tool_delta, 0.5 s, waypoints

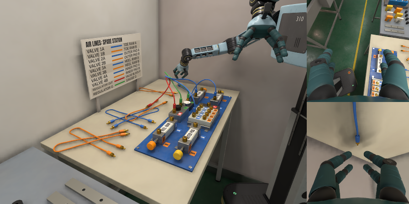R 198 407 1424, -12 82 55, -97 1 -23, 26, tips 18 -21 131, 19 21 131, -19 21 131, -19 -21 131. L 333 109 611, -23 77 -60, -93 0 35, 112, tips 19 66 131, 19 -66 131, -19 -66 131, -19 66 131. Base. Camera 495, -1 40 92, 100 2 0

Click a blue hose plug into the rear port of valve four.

R506500507500499501501i500500500m500500500r500500500 L500500500 B500500500
